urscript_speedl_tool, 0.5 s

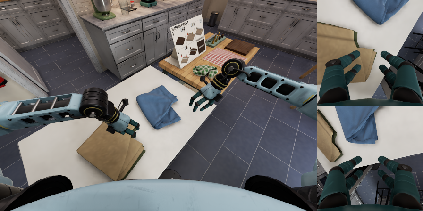R 194 442 311, -38 91 -14, 86 41 31, 35, tips 18 -26 131, 19 26 131, -19 26 131, -19 -26 131. L -131 457 189, 23 97 3, 92 -21 -33, 44, tips 18 30 131, 19 -30 131, -19 -30 131, -19 30 131. Base. Head 0 54. Camera 622, 0 81 58, 100 0 0

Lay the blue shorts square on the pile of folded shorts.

speedl(in_tool([0.047, -0.121, 0.084, -0.38, -0.02, -0.19]), a=5) # right
rq_move(160) # right
set_thumb([0.000, -0.004, 0.000]) # right
set_index([0.000, 0.004, 0.000]) # right
set_middle([0.000, 0.003, 0.000]) # right
set_ring([0.000, -0.003, 0.000]) # right
speedl(in_tool([0.164, -0.069, 0.022, 0.06, 0.04, -0.53]), a=5) # left
rq_move(147) # left
set_thumb([0.000, 0.002, 0.000]) # left
set_index([0.000, -0.002, 0.000]) # left
set_middle([0.000, -0.002, 0.000]) # left
set_ring([0.000, 0.000, 0.000]) # left
set_base([0.000, 0.000, 0.000])
set_head([0.00, 0.00])
